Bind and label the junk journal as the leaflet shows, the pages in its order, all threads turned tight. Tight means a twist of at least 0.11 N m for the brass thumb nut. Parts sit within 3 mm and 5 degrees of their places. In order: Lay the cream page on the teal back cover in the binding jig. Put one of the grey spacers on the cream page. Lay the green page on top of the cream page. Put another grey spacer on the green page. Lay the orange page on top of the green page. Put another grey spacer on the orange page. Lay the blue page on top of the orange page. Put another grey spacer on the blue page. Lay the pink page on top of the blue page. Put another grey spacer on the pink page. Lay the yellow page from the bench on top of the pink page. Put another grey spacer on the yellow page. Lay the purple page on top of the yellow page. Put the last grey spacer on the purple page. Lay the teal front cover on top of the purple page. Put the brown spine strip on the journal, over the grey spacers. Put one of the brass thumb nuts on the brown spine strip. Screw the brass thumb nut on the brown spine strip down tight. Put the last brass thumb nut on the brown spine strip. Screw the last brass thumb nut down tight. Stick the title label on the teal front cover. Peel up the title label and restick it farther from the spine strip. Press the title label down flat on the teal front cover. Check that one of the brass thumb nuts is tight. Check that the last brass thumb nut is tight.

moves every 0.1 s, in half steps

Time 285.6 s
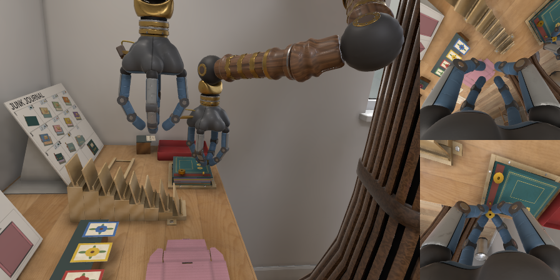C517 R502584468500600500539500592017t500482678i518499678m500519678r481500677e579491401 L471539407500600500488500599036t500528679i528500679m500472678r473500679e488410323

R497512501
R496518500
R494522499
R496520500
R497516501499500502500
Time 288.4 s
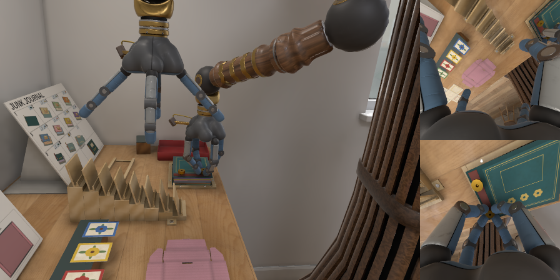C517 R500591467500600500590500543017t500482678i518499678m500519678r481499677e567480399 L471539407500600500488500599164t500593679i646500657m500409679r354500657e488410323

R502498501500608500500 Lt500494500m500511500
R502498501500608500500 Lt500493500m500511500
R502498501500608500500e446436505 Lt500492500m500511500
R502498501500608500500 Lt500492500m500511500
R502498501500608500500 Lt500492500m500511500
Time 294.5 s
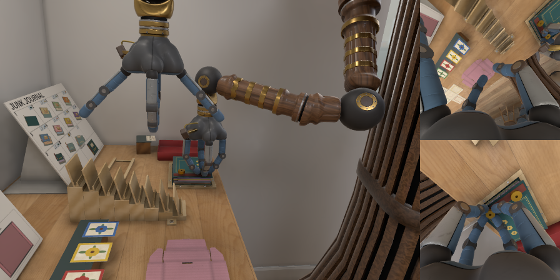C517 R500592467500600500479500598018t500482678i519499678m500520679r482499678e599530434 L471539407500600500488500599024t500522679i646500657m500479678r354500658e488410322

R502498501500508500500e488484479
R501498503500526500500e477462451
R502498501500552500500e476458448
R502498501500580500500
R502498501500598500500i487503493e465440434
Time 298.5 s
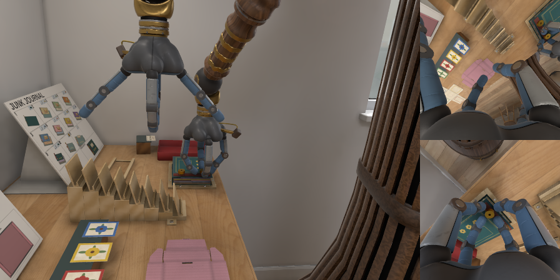C517 R500592467500600500405500470034t500473678i526500678m500526679r473499678e542451403 L471539407500600500488500599024t500522679i646500657m500479678r354500658e488410322

R501500503500396500500m500501500e552562481
R502500501500396500500r499501501
R504500502499398502500e552566490
R504500502499398502500
R504500502500396500500
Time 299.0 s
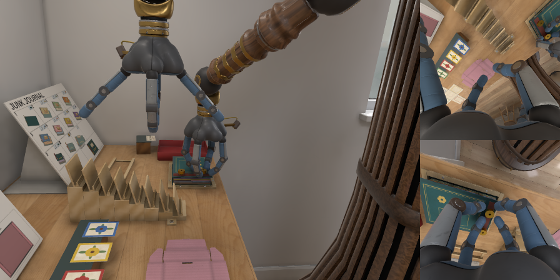C517 R500592467500600501464500407035t500473678i528500679m500527679r472500679e558468398 L471539407500600500488500599024t500522679i646500657m500479678r354500658e488410323

R502498501500396500500e549568504
R501500503500396500500
R501500503500398500500e549570513
R502500501497398501500
R504500502497396501500e547572523
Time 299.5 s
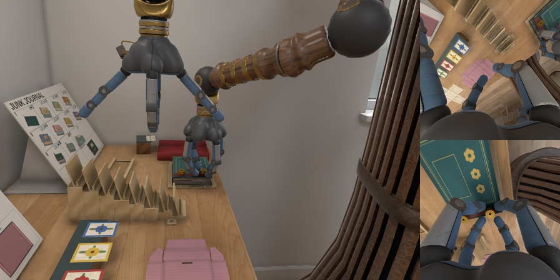C517 R500592467500600501567500426035t500473678i528500679m500527679r472500679e572486400 L471539407500600500488500599024t500522679i646500657m500479678r354500658e488410323

R504500502500396500500
R504500502500398500500e548574534
R502500501497398501500
R503500504497396501500e542572547
R503500504500396500500
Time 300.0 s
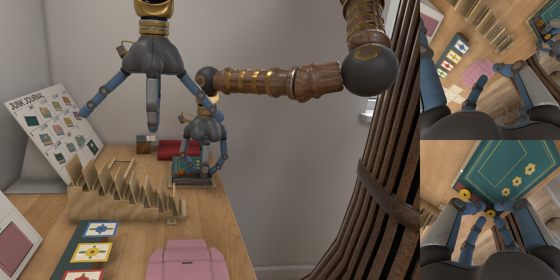C517 R500592467500600500599500517035t500473678i528500679m500527679r472500679e586506410 L471539407500600500488500599024t500522679i646500657m500479678r354500658e488410323

R501500503500398500500e535572560
R502500501498398499500
R503500504498396499500e529570572
R503500504497396501500
R501500503497398501500e523564585
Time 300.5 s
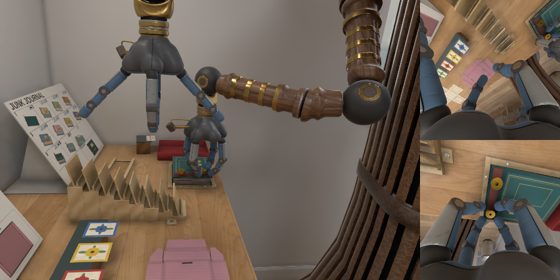C517 R500592467500600501539499592035t500473678i528500679m500527679r472500679e597526428 L471539407500600500488500599024t500522679i646500657m500479678r354500658e488410322

R502500501498406499500t500503500i497500500m500496500r504500500
R504500502498426499500t500509500i491500500m500491500r510500500e500520531
R504500502498452499500t500511500i489500500m500488500r513500500e488492488
R502498501498476499500t500501500i498500499m500498499r503500499e486484478
Rt500502498i494500497m500494496r506500496e488488483
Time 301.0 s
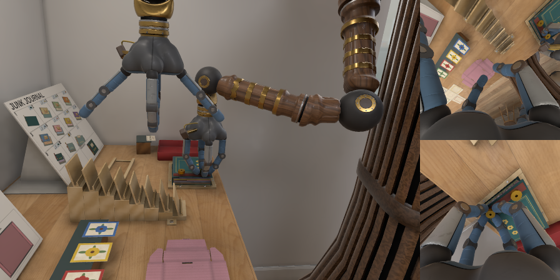C517 R500592467500600501480499598019t500481679i520500679m500520680r481500680e599531436 L471539407500600500488500599024t500522679i646500657m500479678r354500658e488410322

R502500501500498500500t500506496i490500494m500488493r511500493
Rt500509495i487500493m500485492r514500492
hold
hold
R502498501499520502500e482468455
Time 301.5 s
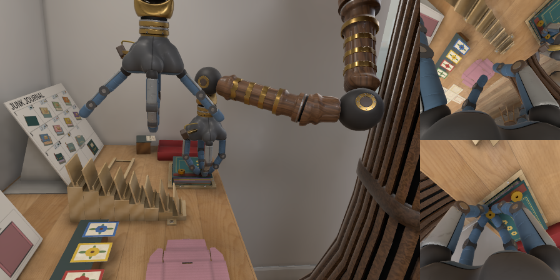C517 R500592467500600500478500598017t500482677i519499677m500519678r482500678e599530435 L471539407500600500488500599024t500522679i646500657m500479678r354500658e488410322

R502498501499544502500
R502496501500572500500i488501494e472454444
R502496501500592500500
R502498501500602500500
R502498501502604501500e456430439
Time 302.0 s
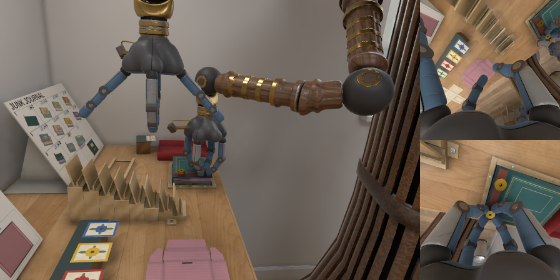C517 R500592467500600499547501588017t500482677i519499677m500519678r482500678e591514417 L471539407500600500488500599024t500522679i646500657m500479678r354500658e488410322

R502496501502604501500
R502496501502604501500e452430452
R502498501500604500500
R504498502500604500500e449428464
R504496502501604498500
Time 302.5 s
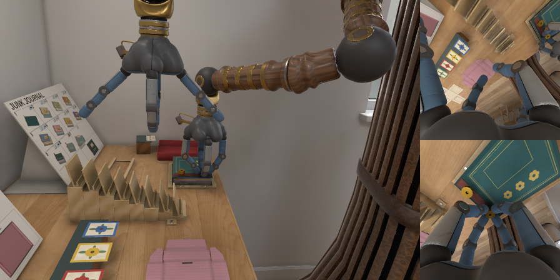C517 R500592467500600499600500508017t500482677i519499677m500519678r482500678e578495404 L471539407500600500488500599024t500522679i646500657m500479678r354500658e488410323

R502498501503604499500e447430476
R502498501502604501500i488502494
R502496501500604500500e446432487
R502498501500604500500
R502498501500602500500
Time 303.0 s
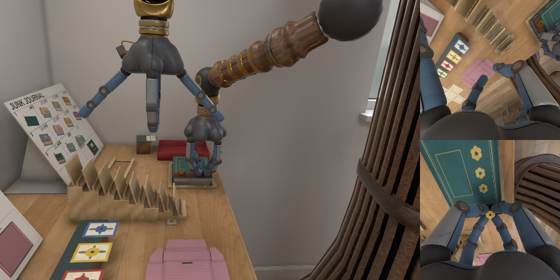C517 R500592467500600500568500426017t500482677i519499678m500519678r482500678e563475399 L471539407500600500488500599024t500522679i646500657m500479678r354500658e488410323

R502498501500602500500e446436501
R502498501500604500500
R502498501501604498500
R502498501500604500500e446444516
R502498501500604500500
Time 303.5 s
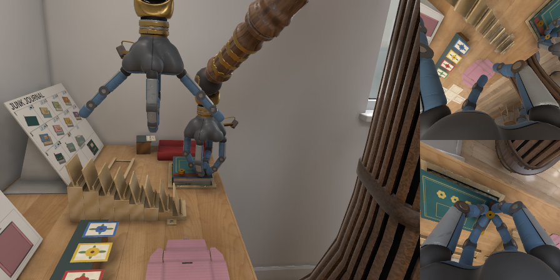C517 R500592467500600500465500406017t500482677i519499678m500519678r482500677e548458400 L471539407500600500488500599024t500522679i646500657m500479678r354500658e488410323

R502498501500604500500
R502498501500602500500
R502498501500602500500e448448530
R502498501500604500500
R502498501500604500500i488503493m499488494r512499494
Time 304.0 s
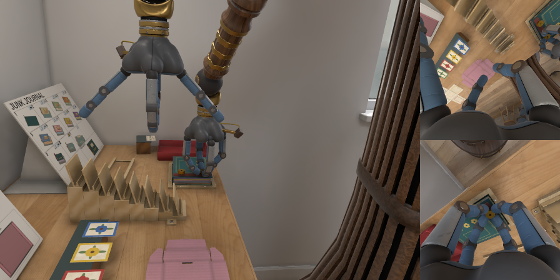C517 R500592467500600501402500478017t500482677i519499678m500519678r482500678e534442408 L471539407500600500488500599024t500522679i646500657m500479678r354500658e488410322

R502498501498600499500e448458543
R501498503498594499500e465474530
R501498503500578500500e485488513
R502498501500556500500t500506497i490501495m500490495r511501494e496498503
R502498501500532500500t500502499i496501498m500496498r505500498e504508497
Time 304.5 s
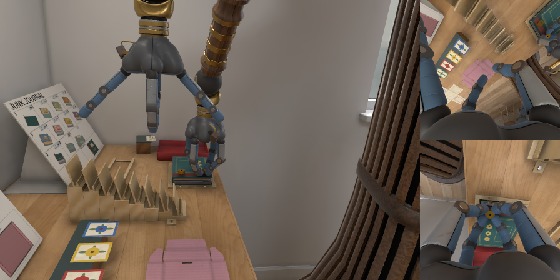C517 R500592467500600500416500555017t500482677i518500677m499519678r482499678e527436414 L471539407500600500488500599024t500522679i646500657m500479678r354500658e488410322

R502498501499512502500t500499500i501500500m501500500r499500500e508510493
R502498501499488502500t500499500i501500500m500501500
R504500502500466500500t500498500i502500500m500502500r499500500e519524485
R504500502500436500500i502500499m500502499r498500499
R504498502500410500500t500496500i505500500m500505500r495500500
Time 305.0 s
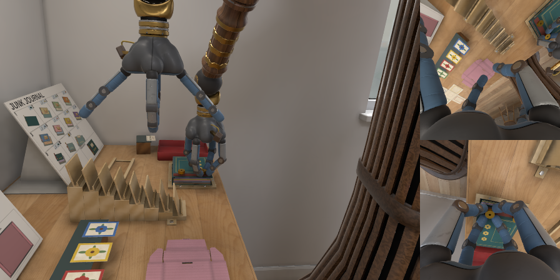C517 R500592467500600500407500536022t500479678i521500677m499521678r479499678e532441409 L471539407500600500488500599024t500522679i646500657m500479678r354500658e488410322

R504498502500398500500t500495501i506500501m501506501r493501500e553554464
R502500501500396500500t500495501m501505501
R502500501500396500500i503500501
R501500503499396502500m500502500e553562479
R503500504499398502500t500499500m500501500
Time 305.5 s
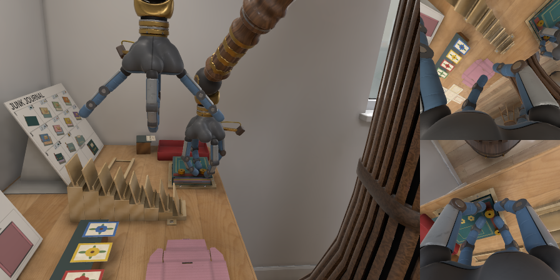C517 R500592467500600500419500441034t500473679i527500678m500527679r472500678e547457401 L471539407500600500488500599024t500522679i646500657m500479678r354500658e488410323

R504500502500398500500
R502500501500396500500e551562491
R502500501499396502500i501500500
R502500501499396502500e553568501
R501500503500398500500
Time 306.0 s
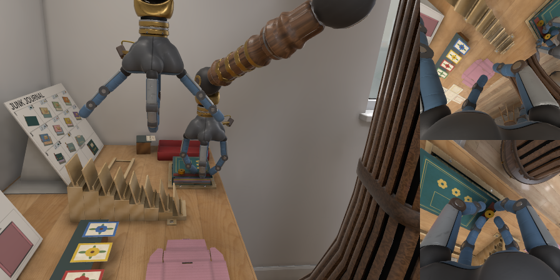C517 R500592467500600500506500400035t500473679i527500678m500527679r472500678e563474398 L471539407500600500488500599024t500522679i646500657m500479678r354500658e488410323

R503500504500398500500e550570511
R504500502499396502500
R504498502499396502500e550572520
R502498501498398499500
R502500501498398499500e544572533
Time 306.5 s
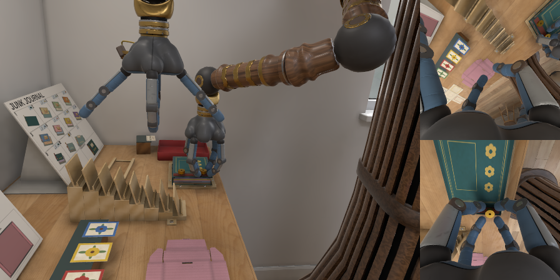C517 R500592467500600501587500451035t500473679i528500678m500527679r472500678e577493403 L471539407500600500488500599024t500522679i646500657m500479678r354500658e488410323

R502500501500396500500
R503500504499396502500e545574544
R503500504497398501500
R503500504498398499500e536572558
R502500501500396500500
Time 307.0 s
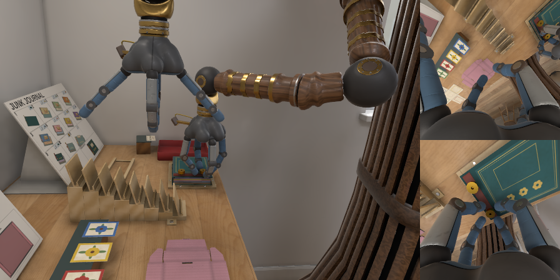C517 R500592467500600501588500547035t500473679i528500678m500527679r472500678e590513415 L471539407500600500488500599024t500522679i646500657m500479678r354500658e488410323

R502500501498396499500e533570569
R504500502498398499500
R503502504498398499500e525566581
R503500504497398501500t500501500i499500500m500499500r501500500
R503500504497416501500t500507500i494500500m500493500r506500500e507534550
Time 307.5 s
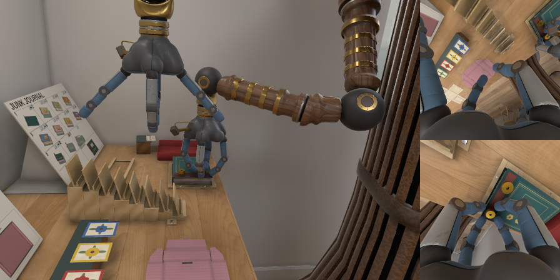C517 R500592467500600501518499598035t500473679i528500678m500527679r472500678e600531436 L471539407500600500488500599024t500522679i646500657m500479678r354500658e488410322

R501500503498442499500t500511500i489500500m500489500r511500500e491502505
R502500501498468499500t500511500i489500500m500489500r511500500e486486482
R502498501500488500500t500502499i496500498m500496498r504500498e488486479
R502498501500496500500t500504496i493500495m501491494r506500495
Rt500507494i488500492m501485490r512500492
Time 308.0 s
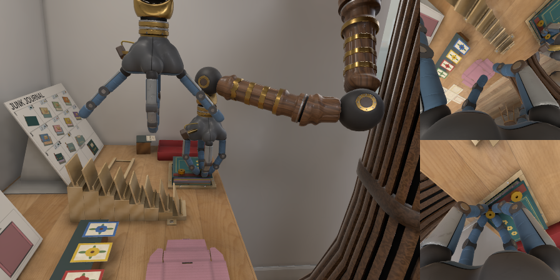C517 R500592467500600500478500598019t500481678i519500678m499520679r480500678e599530435 L471539407500600500488500599024t500522679i646500657m500479678r354500658e488410322

Rt500508495
Rr511501494
Rm501487493
hold
hold
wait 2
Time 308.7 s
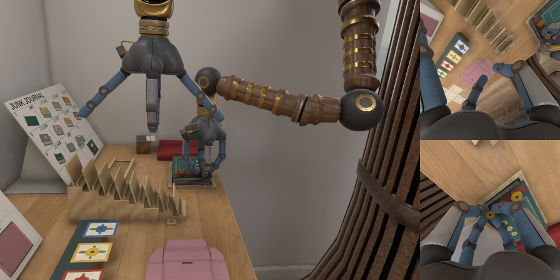C517 R500592467500600500478500598018t500482677i519499677m500519678r481500677e599530435 L471539407500600500488500599024t500522679i646500657m500479678r354500658e488410322

R502496501500520500500e480466455
R502496501500544500500
R503496499500570500500e474454443
R502498501500592500500
R502498501500604500500i489503494m499487493r510499495
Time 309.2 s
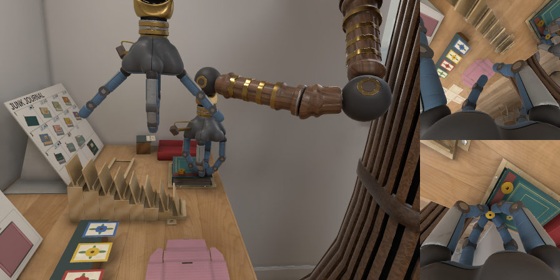C517 R500592467500600500528500596018t500482677i519498677m501519678r481501677e593519421 L471539407500600500488500599024t500522679i646500657m500479678r354500658e488410322

R502496501502606501500e459430438
R502496501502604501500
R502496501502604501500
R502496501502604501500e452428457
R502496501502604501500
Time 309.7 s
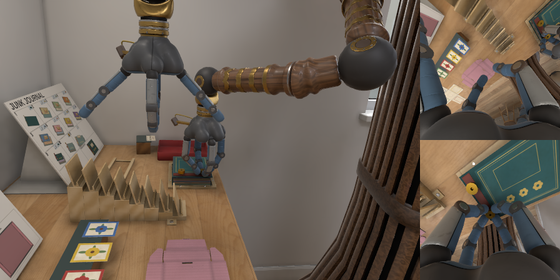C517 R500592467500600500596500527018t500482677i519499677m500519678r481500677e581499406 L471539407500600500488500599024t500522679i646500657m500479678r354500658e488410323

R502496501500604500500
R503496499500604500500i489504494m499486493r510499495e448430475
R503498499500604500500
R502498501500604500500
R502496501500604500500e446432492
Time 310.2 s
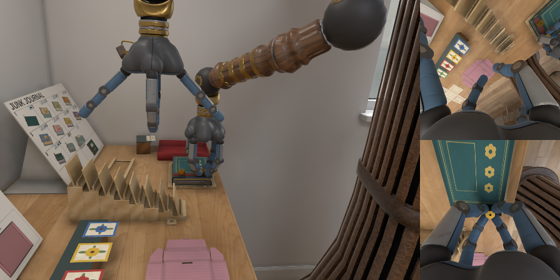C517 R500592467500600499575500434018t500482677i519500677m500519678r481500677e566479399 L471539407500600500488500599024t500522679i646500657m500479678r354500658e488410323

R503496499501604498500
R503496499501604498500
R502496501500604500500e447436503
R502496501500604500500
R502496501500604500500
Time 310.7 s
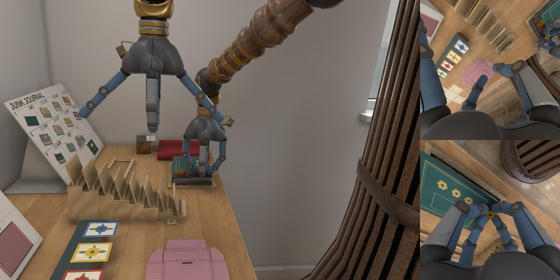C517 R500592467500600500484500401018t500482677i519500677m499519678r481499677e552462400 L471539407500600500488500599024t500522679i646500657m500479678r354500658e488410323

R502498501500604500500
R502498501500604500500e447446523
R502496501500602500500
R502496501500602500500
R502498501500604500500e445446535
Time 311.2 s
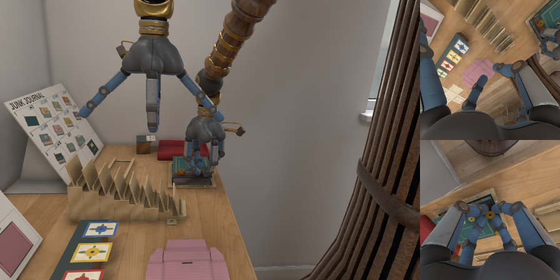C517 R500592467499600500409499459018t500482677i519500677m499519678r481499677e537446406 L471539407500600500488500599024t500522679i646500657m500479678r354500658e488410322

R502498501500604500500
R502496501498600499500i490502495m500486492r510501495e449454542
R501496503498594499500e465474530
R501498503500576500500e481488515
R502498501500556500500t500507497i491501496m501488494r508501496e492498507
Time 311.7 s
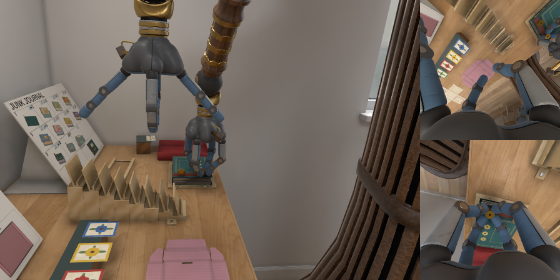C517 R500592467500600500409500541018t500482677i519500677m499519678r481499678e527436413 L471539407500600500488500599024t500522679i646500657m500479678r354500658e488410322

R502496501500534500500t500503498i496501498m500495497r504500498e500502500
Rt500499500i501500500m500501500r499500500e508510493
R502498501500488500500
R502498501500466500500t500498500i502501500m500501500r499500500e519522485
R504498502500436500500t500498500i502500500m500502500r498500500
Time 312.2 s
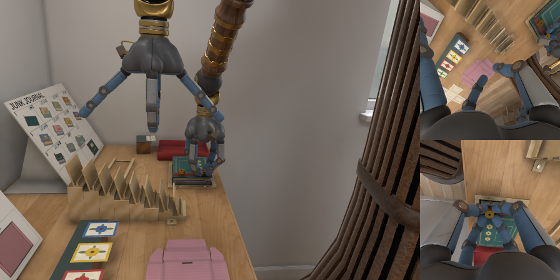C517 R499592467500600501413500549022t500479678i520500678m499520678r479499678e530439411 L471539407500600500488500599024t500522679i646500657m500479678r354500658e488410322

R504500502500410500500t500496500i505500500m500505500r496500500
R504500502500398500500t500495500i505500500m500506500r495501500e552558466
R502500501498396499500t500496501i505500501
R502500501500396500500t500497501m501503501r497501501
R502500501499396502500i502500501e553560477
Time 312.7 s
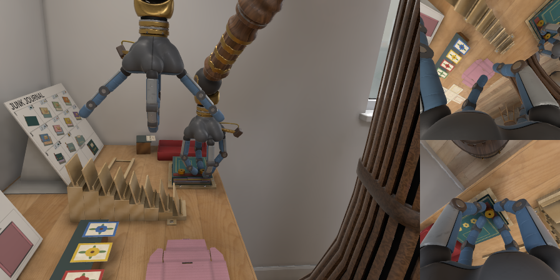C517 R500592467500600501409501458033t500473679i526500678m499527678r474500678e544453402 L471539407500600500488500599024t500522679i646500657m500479678r354500658e488410322

R504500502499398502500
R503498504500398500500i501500500r499500500e553564488
R501498503500396500500
R502500501500396500500
R502500501499396502500e551568500
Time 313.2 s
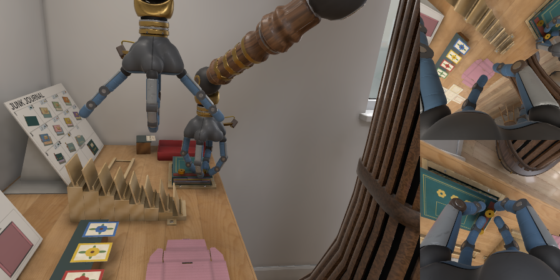C517 R500592467500600501476501403035t500473679i527500679m500527679r472500679e559470398 L471539407500600500488500599024t500522679i646500657m500479678r354500658e488410323

R502500501497398501500
R504500502500398500500e550570511
R504500502500396500500
R504500502500396500500e549572522
R501500503497398501500
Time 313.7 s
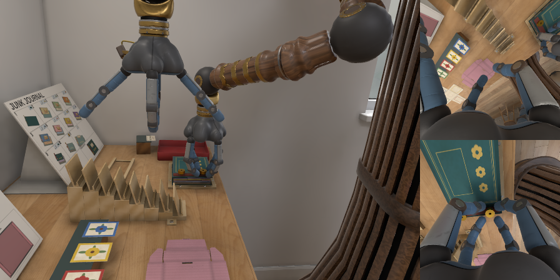C517 R500592467500600501576500435035t500473679i527500679m500527679r472500679e574489401 L471539407500600500488500599024t500522679i646500657m500479678r354500658e488410323

R501500503497398501500e544574533
R504500502500396500500
R504500502500396500500e545574544
R501500503497398501500
R501500503497398501500e537572556
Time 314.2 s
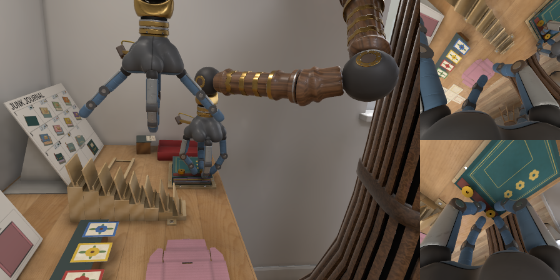C517 R500592467500600501596500528035t500473679i527500679m500527679r472500679e588509412 L471539407500600500488500599024t500522679i646500657m500479678r354500658e488410323

R504500502498396499500
R504500502498396499500e533570569
R501500503497398501500
R503500504498398499500e525564581
R503500504498398499500t500502500i499500500m500498500r502500500
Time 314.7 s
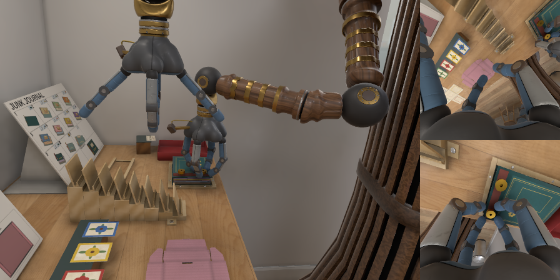C517 R500592467500600501537499593035t500473679i527500679m500527679r472500679e598528432 L471539407500600500488500599024t500522679i646500657m500479678r354500658e488410322

R501500503497416501500t500507500i493500500m500492500r507500500e507534550
R501500503497442501500t500512500i489500500m500488500r512500500e494502504
R502498501498468499500t500508500i489500500m500494499r511500500e489488481
R502498501500488500500t500506500i495500500m500496499r506500500e487486480
Rt500503499i498500499m500494498r504500498
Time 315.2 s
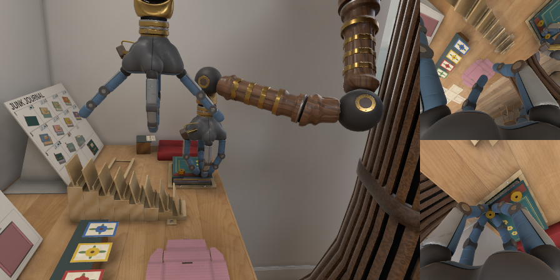C517 R500592467500600500479500598019t500482680i519500680m500521680r480500681e599530435 L471539407500600500488500599024t500522679i646500657m500479678r354500658e488410322

R504500502500500500500t500506496i493500495m500487494r510500494
Rt500509494i487499492m501482491r515500491
Rt500510494i485499492m501481490r516500491
Rt500511494i484500491m500481489r516500490
R502498501500516500500t500513493i482500490m500478488r519500489e483472463
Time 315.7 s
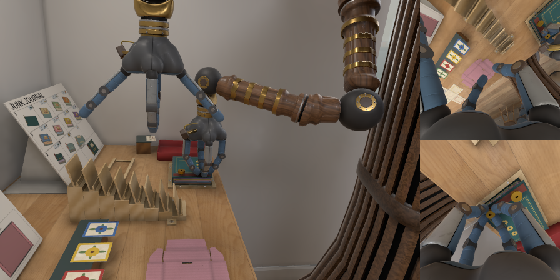C517 R500592467500600500479500598016t500483679i518500679m500519680r482500679e599530435 L471539407500600500488500599024t500522679i646500657m500479678r354500658e488410322

R502498501500536500500i482500489m500478487
R502498501500564500500
R501498503499590502500e468446438
R501498503499602502500
R502498501502604501500e459432438
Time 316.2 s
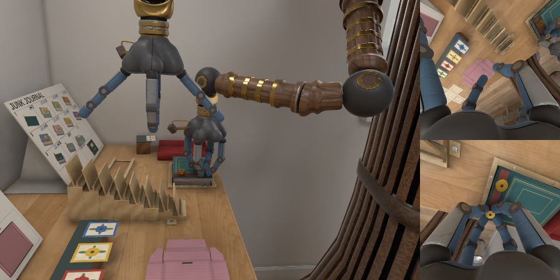C517 R500592467500600499544501590016t500483679i518499678m501519679r482500679e591516418 L471539407500600500488500599024t500522679i646500657m500479678r354500658e488410322

R502498501503604499500
R502498501502604501500i482502490m498479488
R502498501500604500500i482503490m494479488e452430457
R504498502500604500500t500514492m490479488r519498489
R504498502502604501500
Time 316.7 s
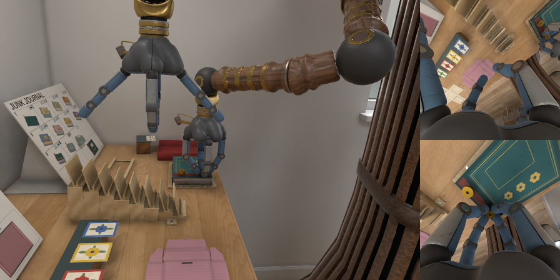C517 R500592467500600499599500511016t500483679i518499678m503519679r482500679e578496404 L471539407500600500488500599024t500522679i646500657m500479678r354500658e488410323

R502498501502604501500e451430474
R503498499500602500500
R503498499500602500500
R503498499500604500500e444432491
R503498499500604500500
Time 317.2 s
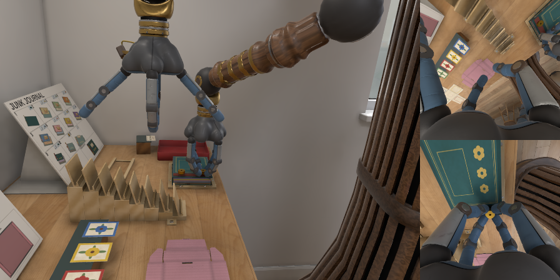C517 R500592467500600500563500422016t500483679i518500678m501519679r482499679e564476399 L471539407500600500488500599024t500522679i646500657m500479678r354500658e488410323

R502498501500604500500e446438501
R500498500500604500500
R500498500500602500500
R500498500500602500500e444440515
R500498500500604500500
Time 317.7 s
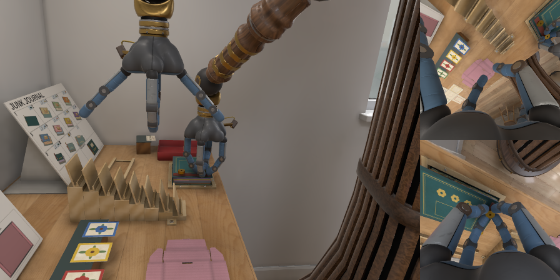C517 R500592467499600500470500405016t500483679i518498678m502519679r482501679e549459400 L471539407500600500488500599024t500522679i646500657m500479678r354500658e488410323

R500498500500604500500
R502498501498604499500i482504490m492479488e441446529
R500498500498606499500i483507490m488479488r519494489
R500498500500606500500t501514492i484511491m486480488r520491488
R499498502500604500500t501514492i486513492m482480488r519489489
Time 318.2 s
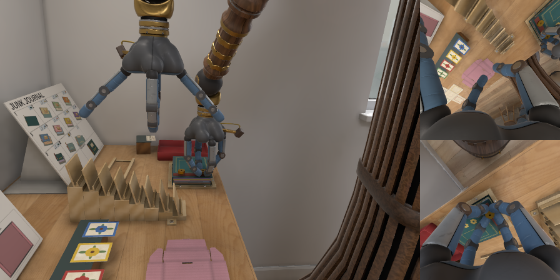C517 R500592467500600500406500465014t500483679i516494677m507517679r482506679e534443408 L471539407500600500488500599024t500522679i646500657m500479678r354500658e488410322

R501498503500602500500t501514492i487513492m485482489r520486488e448458543
R500498504500598500500t501515492i487514493r520482489e465472530
R504500506500584500500t501516491m489484491r520481488e484492514
R505500503500564500500t501517490i489502493m491485491e492498507
R505500498500540500500t501518490i488495493m496486492r517485489e500504500
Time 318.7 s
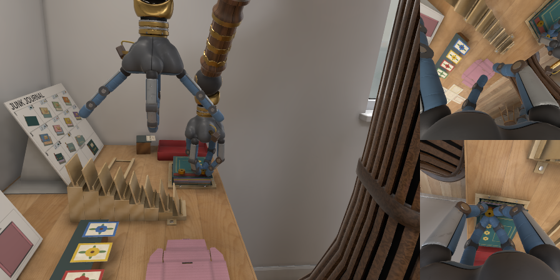C517 R499592468500600500413500549015t500480680i516508677m493515677r484505678e527436414 L471539407500600500488500599024t500522679i646500657m500479678r354500658e488410323

R504500497499518502500i485493492m503488494r516489490e508510493
R502500496499506502500i482493490m508492496
Ri481493490m509492496e504506497
Ri481492490m509492496r516493491
Ri481490490m511490495r514502492
